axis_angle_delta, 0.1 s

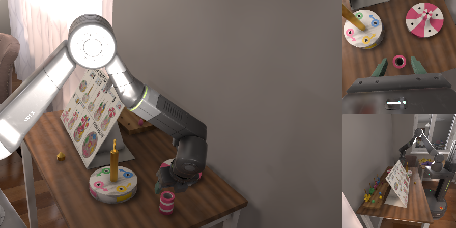R 560 -221 893, 19 47 -86, 92 -39 0, 65. Base. Camera -57 -792 1570, 64 62 -45, 73 -68 10

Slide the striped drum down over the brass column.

position: 0.0 0.0 -0.3; rotation: -0.90 0.01 -0.44 0.2
